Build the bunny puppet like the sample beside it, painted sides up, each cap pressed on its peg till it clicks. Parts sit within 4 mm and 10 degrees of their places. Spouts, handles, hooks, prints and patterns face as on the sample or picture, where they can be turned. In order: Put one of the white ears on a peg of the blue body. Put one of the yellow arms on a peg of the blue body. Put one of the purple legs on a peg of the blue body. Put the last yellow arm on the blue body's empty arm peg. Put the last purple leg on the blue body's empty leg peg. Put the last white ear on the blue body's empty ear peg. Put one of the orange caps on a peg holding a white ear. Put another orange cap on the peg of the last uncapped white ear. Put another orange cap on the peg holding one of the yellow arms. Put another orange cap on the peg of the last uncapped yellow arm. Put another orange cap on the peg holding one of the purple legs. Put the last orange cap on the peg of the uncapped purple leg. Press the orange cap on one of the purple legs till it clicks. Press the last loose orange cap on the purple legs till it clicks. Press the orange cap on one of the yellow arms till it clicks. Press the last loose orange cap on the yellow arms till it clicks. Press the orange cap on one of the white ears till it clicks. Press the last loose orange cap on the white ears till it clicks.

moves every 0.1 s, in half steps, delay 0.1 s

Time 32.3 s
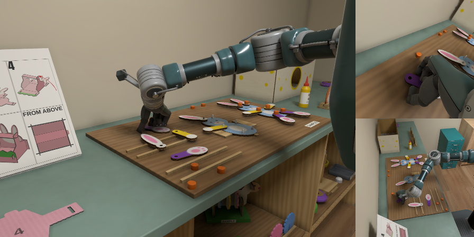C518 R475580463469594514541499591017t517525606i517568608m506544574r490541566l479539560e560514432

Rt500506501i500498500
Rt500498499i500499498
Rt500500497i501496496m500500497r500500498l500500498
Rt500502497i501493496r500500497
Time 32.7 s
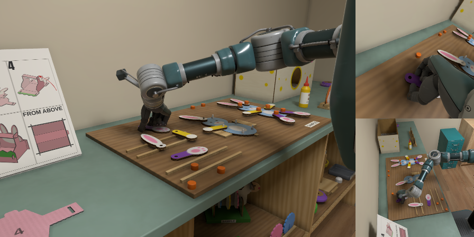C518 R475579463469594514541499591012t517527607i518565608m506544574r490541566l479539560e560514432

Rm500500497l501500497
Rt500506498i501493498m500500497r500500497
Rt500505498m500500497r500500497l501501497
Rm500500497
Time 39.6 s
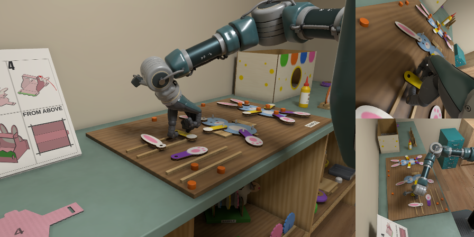C518 R503578443505600497569499572022t517521607i517573608m506544574r490540566l479539560e559497432

R501498497
hold
Rt500503500i500497500
Rt501509500i501491500
Rt501512500i502488500
Ri501489500
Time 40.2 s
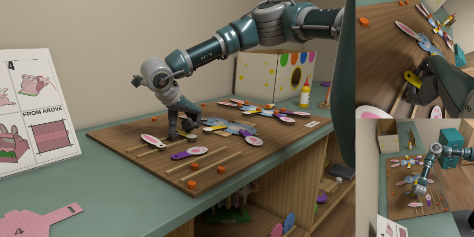C518 R504578443504600497569499572014t517526607i517567608m506544574r490540566l479539560e559497432

Rt499500500i500499499
Rt500498498i501497497m500500499r500501498l500501499
Rt500501497i501494496m500500497r500500497l501500497
Rt501503497i501494497r500500497l501500497
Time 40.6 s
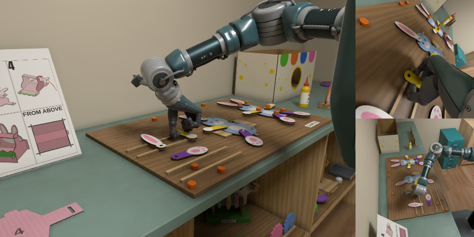C518 R504578443504600497569499572012t517526606i518564607m506544573r490540565l479539559e559497432

Rt501506498i501493498m500500497r500500497l501500497
Rt500507498m500500497r500500497l501500497
Rt500506498i501492497m500500497r500500497
Rm500500497r500500497l500500498
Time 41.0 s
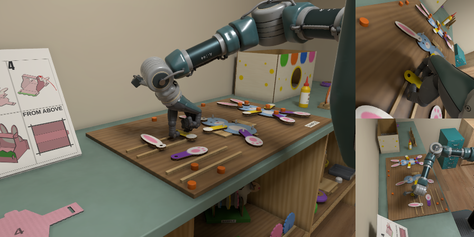C518 R503578443504600497569499572011t518528607i518564608m506544569r490540561l480539555e559497432

hold
R502498499500498500500m500500497r500501497l500501498
R507486502500494500500
R516474510500488500500t500506497m500500497l500501498
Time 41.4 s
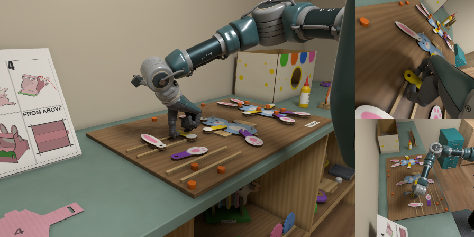C518 R504577443504600497568499573011t518528607i518564608m506544566r491540558l479540553e560496433

R532466519500472500500
R547466529500456500500m500501498r499501499l500501499
R555472532500448500500
R553480533499446498500
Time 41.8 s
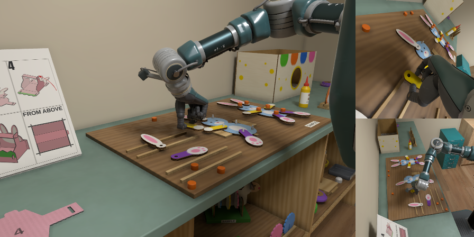C518 R513570449505600498545500589012t518528607i517564608m506545563r490541557l479541551e574490437

R551486532499444498500r500501499l500501499
R551490532502444499500
R552494531502444499500
R550496530500444500500
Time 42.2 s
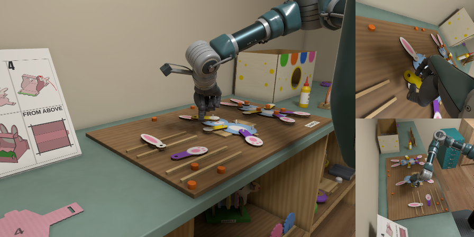C518 R524568456506600501505499600012t518528607i517564608m506545563r490542556l478542551e595487439

R549498528500444500500e616522493
R550498530500444500500e618532486
R550502530500444500500e615538479
R551502532502444499500e604532472
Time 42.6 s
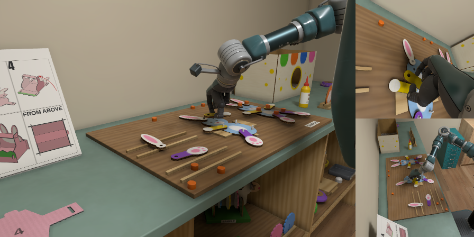C518 R534568463505600503465499594012t518528607i517564608m506545563r490542556l478542551e619492436

R552506531500444500500
R553508533500444500500
R556512534500446500500e575530465
R554516535501448502500
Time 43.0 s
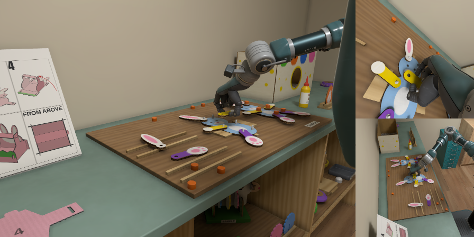C518 R545570471504600505431499573012t518528607i517564608m506545563r490542556l478542551e637497429

R545516527501458502500
R532512519503470501500
R516506510502484499500
hold
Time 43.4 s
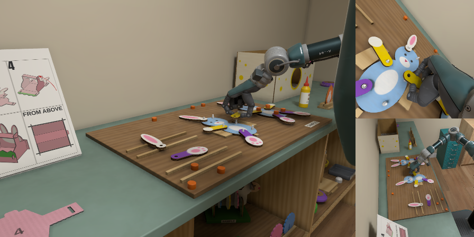C518 R552573476502600506417498556012t518528607i517564608m506545563r490542556l478542551e642500426

hold
hold
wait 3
R498498494
hold
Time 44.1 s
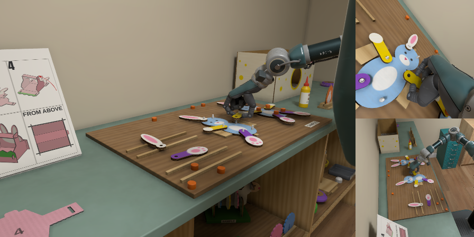C518 R552573476502600506416498555012t518528607i517564608m506545563r490542556l478542551e642500426

hold
hold
R501502497500498500500
R504506499500494500500
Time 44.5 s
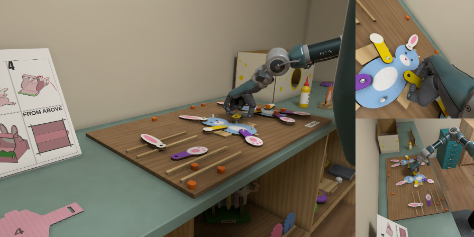C518 R552573475502600506416498554012t518528607i517564608m506545563r490542556l478542551e642500426

R504508499
R502510499
R499510498
R499510496500498500500
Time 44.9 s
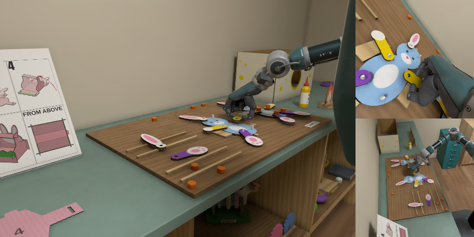C518 R553576476502600506415499553012t518528607i517564608m506545563r490542556l478542551e642500426

R499510496
R501510496
R501508497
hold
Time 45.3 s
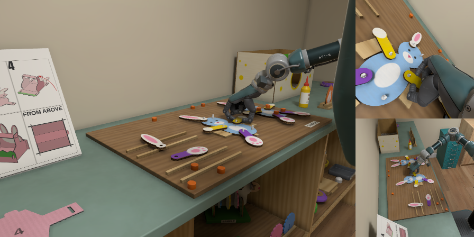C518 R553578476502600506415499552012t518528607i517564608m506545563r490542556l478542551e642500427

hold
R499498496t499504498i501494497r500501500
R499496496t500501499i501498499
Rt500499500i500501500r500499500
Rt500498500i500501500r500499500
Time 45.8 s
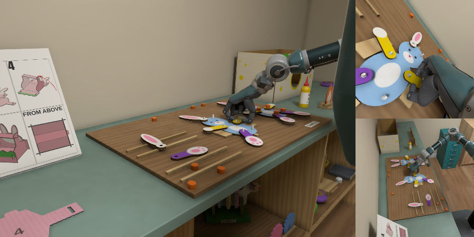C518 R553577476502600506415499552012t518528607i518565608m506545563r490543556l478542550e642500427

Rt500497500i500502500
R499496498t500497500i500502500
R499492498t499497500i499503500
R498486494t499499500i499503500m500499505r500499502l501498502
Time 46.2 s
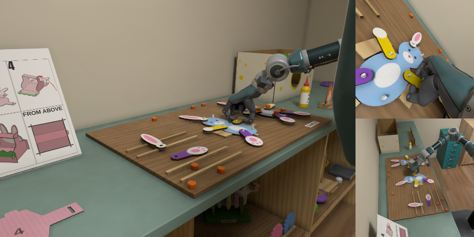C518 R553577476502600506415499552017t518524607i517568608m506545563r490542556l478542550e642500426

R490476482502504499500m500498507r500499506l501498505
R477468468502508499500m500499508l500499504
R456464443500514500500m500500506l499501504
R439466419500520500500m500501504r500500502l500499504
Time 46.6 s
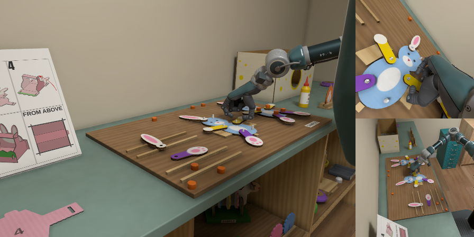C518 R548571469502600506418498557018t517524607i517570608m506543572r490541562l478540555e641499427

R429476406499526498500r500500502l501499504e454482528
R426484402500528500500m500500501r500500502e430476536
R423492401498530501500i500500499m500500501r500500502e416482540
R427496400498532501500r500500502e399490540
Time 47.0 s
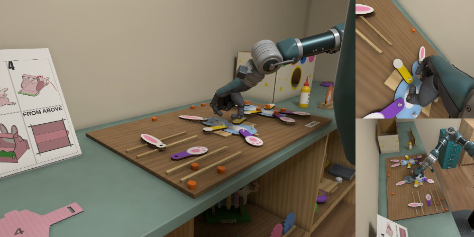C518 R535568452504600506428499569018t517524607i517570608m506544574r490541564l479539559e628496434

R427502400498532501500e380492538
R425506401500532500500e361494531
R425510401498532501500e351502520
R425514401498530501500e346508507
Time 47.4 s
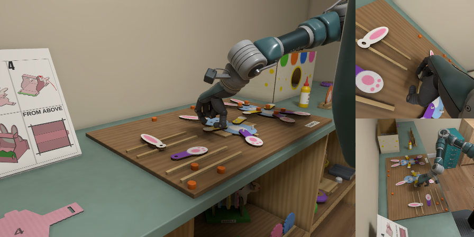C518 R519568432504600504446499584018t517524607i517570607m506544574r490541565l479539559e599495440

R429520406500528500500e348520491
R434524410500524500500
R450524430500518500500
R467520452498512501500
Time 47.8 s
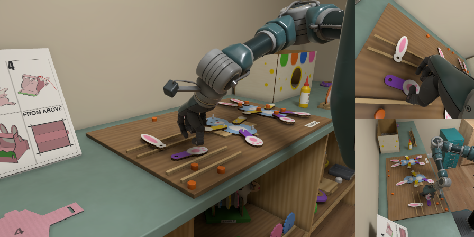C518 R505573413505600502463500593018t517524607i517570607m506544574r490541565l479539559e571499437

R484512476
hold
hold
hold
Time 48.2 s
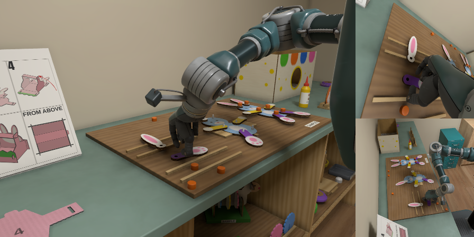C518 R501575409505600501466500594018t517524607i517570607m506544574r490541565l479539559e567501436

hold
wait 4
R500506500502500499500
R500514500
R500518500
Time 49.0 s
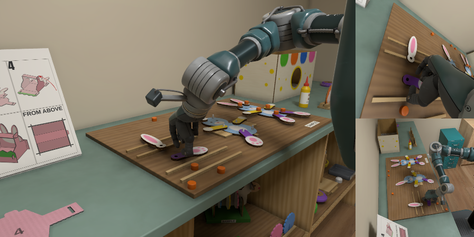C518 R501576409505600502466500594018t517524607i517570607m506544574r490541565l479539559e567502436

R500516500
R500510500
hold
hold
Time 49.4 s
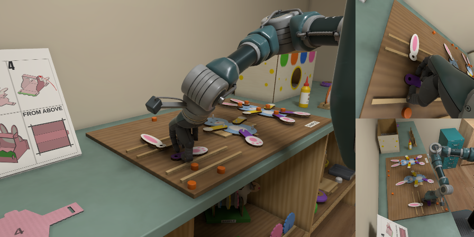C518 R501579409505600502466500594018t517524607i517570607m506544574r490541565l479539559e567503436

Rt500503499i500498500
Rt501509500i501492501
Ri500496500
Rt500502499i500498499m500500499
Rt500504498i501496497m500500497r500500497l500500497
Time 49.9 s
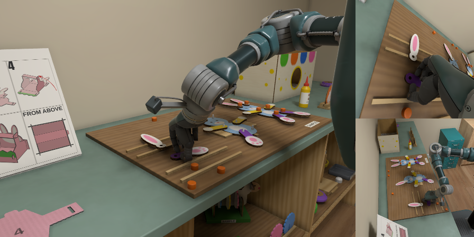C518 R501579409505600502466500594011t517529607i517567608m506544574r490541565l479539559e567503436

Rt500505497i501493496
Ri501494498m500500497
Rt500506498i501493498m500500497r500500497l501501498
Rm500500497l501501498
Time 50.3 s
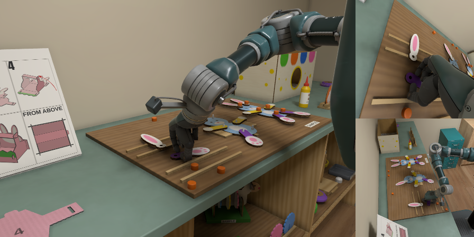C518 R501579409505600502466500594011t517529606i517566607m506544570r490541562l479540556e567503436

Rm500500497r500500497l501501498
Rt500507497i501493497m500500497r500500497l500500498
R501498497
R509484503500502500500m500500497r499501497l500500498
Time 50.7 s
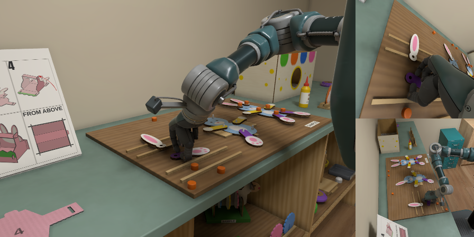C518 R502579409505600502466500594011t517529606i517566608m506544566r491541558l479540553e567503436

R521466512500506500500
R544454530500514500500
R566454548502522499500m500501498r500501499l500501499
R581464560502526499500
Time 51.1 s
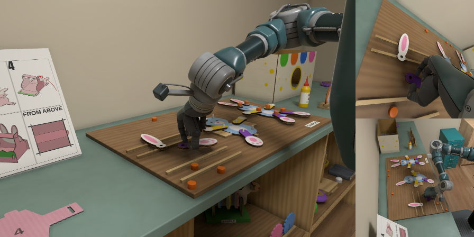C518 R510571416505600502475500597011t517529606i517566608m506544564r490541557l479541552e577498438

R588474563500528500500
R589484565500530500500
R589490565499532498500
R589494565501532497500
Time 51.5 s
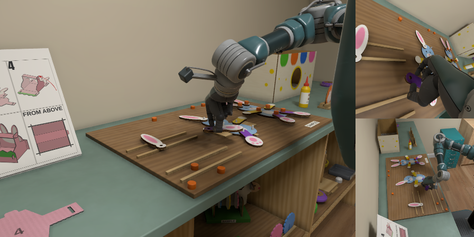C518 R529567430505600500497500600011t517529606i517566608m506545563r490542556l478541551e598497440

R591498565502532499500
R591504565500530500500e597504483
R589510565500530500500e590504479
R587516564502528499500e580510476
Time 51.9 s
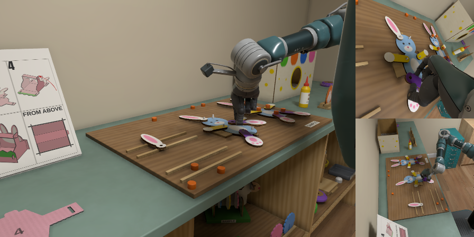C518 R548568444505600499519500598011t517529606i517566608m506545563r490542556l478541551e619497437

R583520561501526497500e576512475
R566520548499520498500
R544516532500512500500
R521510514502506499500
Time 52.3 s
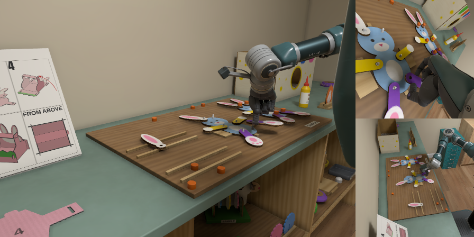C518 R563572455505600498534500594011t517529606i517566608m506545563r490542556l478541551e631500433

hold
hold
hold
hold
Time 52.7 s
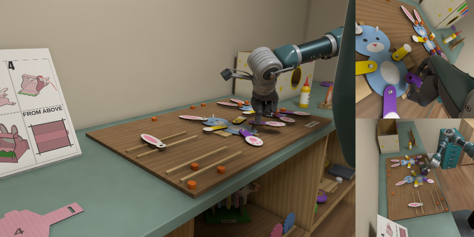C518 R563572455506600498534500594011t517529606i517566608m506545563r490542556l478541551e631500432

hold
R501502496500504500500
R501506496500512500500
R499508496502512499500
R499510498
R501510497500502500500
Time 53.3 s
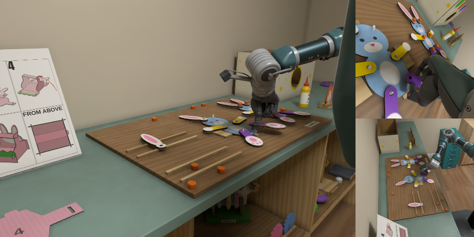C518 R563574455506600498540499592011t517529606i517566608m506545563r490542556l478541551e629500433

R501510497
R501510497
R499510498
R499508496
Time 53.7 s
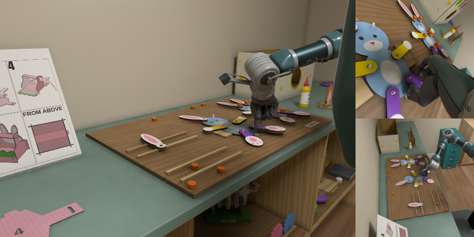C518 R563576455506600498540500592011t517529606i517566608m506545563r490542556l478541551e628501434

hold
hold
R499498498t500503499i501496499
Rt500499500i500499500
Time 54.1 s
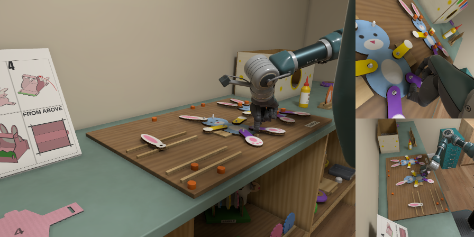C518 R563577455506600498540500592011t517529606i517566608m506545563r490542556l478541551e628501434

Ri500501500
Rt500498500i500502500
Rt500497500i500503500
R499496498t499493501i499507500m500499504r500500503l500499501
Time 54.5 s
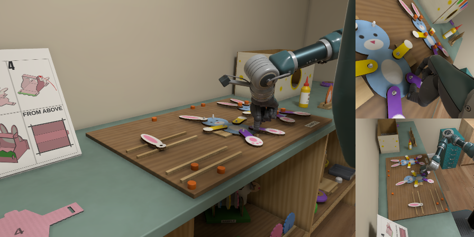C518 R563577455506600498540500592013t517527606i517567608m506545563r490542556l478541551e628501434

R499492498t499492501i499507499m500499506r500499504l500498505
R497486497t499494500m500500507r500497505
R484476490501502502500i500502500m500500506r500499506l500499503
R467466482503506503500m500500505l501500502
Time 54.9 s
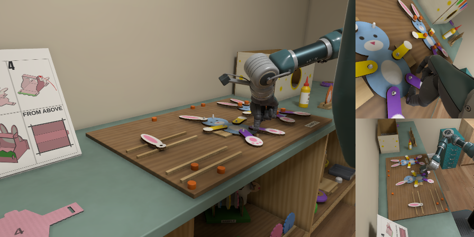C518 R563575455505600498540500591025t516519607i516574607m506544569r490540561l478539556e628501434

R436464471505512509500r500501503l501500502
R408468463507516515500m500500502r500500502e414486526
R393476457510520518500l500500502e395490526
R390484454512524517500e385500521
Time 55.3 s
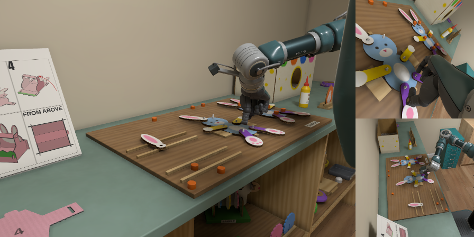C518 R547568449497600502549500587025t516519606i517575608m506544574r490540565l479539558e611498439

R389492450513524519500e378502513
R387496451513524519500e368476502
R387500451515524518500e364468490
R389504452516526518500e359470475
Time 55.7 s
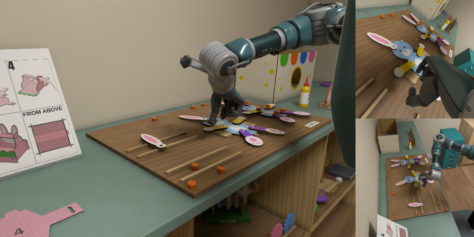C518 R520567439484598515565499576025t516519606i517575608m506544574r490540566l478539559e583495439

R389510452516526518500e362482464
R388514453516524518500e366488452
R392522454516522516500
R400524457515518512500
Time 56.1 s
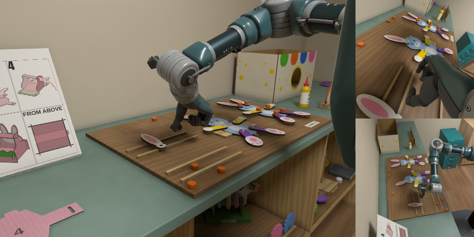C518 R499570431478593528577499564025t516519606i517575608m506544574r490540566l478539559e554493430

R423522464509514510500
R448520475506510506500
R475512487
hold
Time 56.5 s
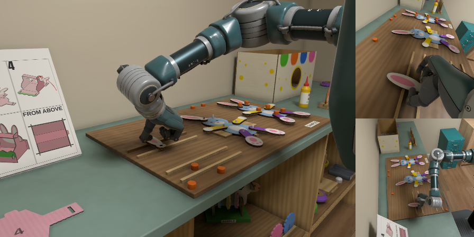C518 R484574425476590536583500556025t516519606i517575608m506544574r490540566l478539559e542499422

hold
hold
R501506497
R500512500502500499500
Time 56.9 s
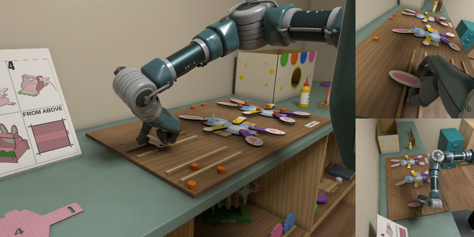C518 R484575425475590536583500556025t516519606i517575608m506544574r490540566l478539559e542499422

R500516500
R502514499
R501508497
hold
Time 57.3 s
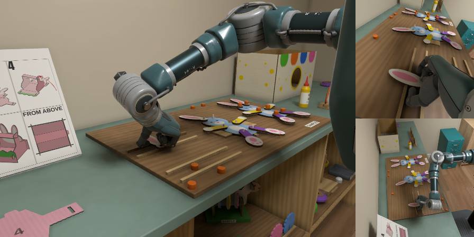C518 R484578426476590537583499556025t516519606i517575608m506544574r490540566l478539559e542501422

hold
hold
Rt501505500i501494500
Rt501511500i501489500
Ri501488500
